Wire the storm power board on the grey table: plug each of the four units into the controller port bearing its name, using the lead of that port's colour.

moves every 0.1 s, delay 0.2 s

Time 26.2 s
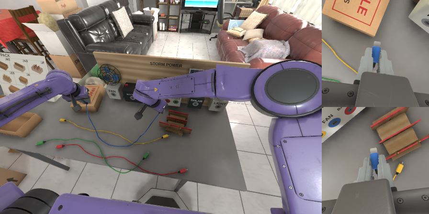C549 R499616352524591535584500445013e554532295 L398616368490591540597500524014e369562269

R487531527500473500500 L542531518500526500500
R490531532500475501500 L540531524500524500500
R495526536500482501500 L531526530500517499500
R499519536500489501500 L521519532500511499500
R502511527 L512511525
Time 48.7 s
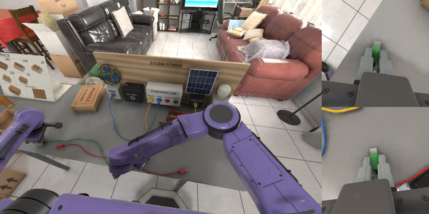C549 R480648304526591534579500439013e542569304 L337648321460591488473500596014e370595245

R518463505 L528462505500510501500e500498495
R531461507500497499500 L547460507500516500500e500498496
R542464509500497499500 L562464510500520500500e498494497
R548468510500497499500 L571468512499523500500e497492503
R550471510499497500500 L575472512499524500500
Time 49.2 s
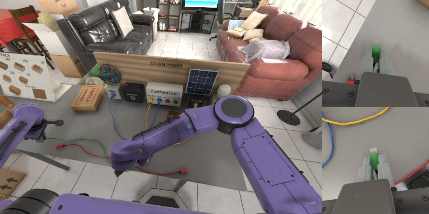C549 R485638306525591534581500441013e548563305 L346638323458591493483500599014e370595243

R550472510499497500500e558482495 L577474512499525500500
R551473511500497500500 L577475512500525499500
R551473511500497499500 L578475512500525499500
R551473511500497499500 L578475512500525499500
R551473511500497499500 L579476512500525499500
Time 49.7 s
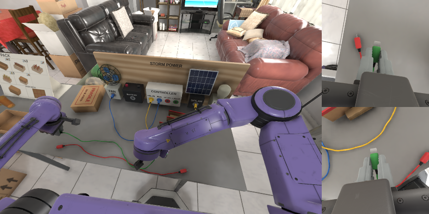C549 R504627310523591535583500445013e569554304 L373628328458590506515500599014e368591246

R551473510500497499500 L579476512499525499500
R551473510500497499500 L579476512499525499500
R551474510500497500500 L579476512499525500500
R551474510500497500500 L579476512500525500500
R551474511500497500500e552495459 L580476512500525499500
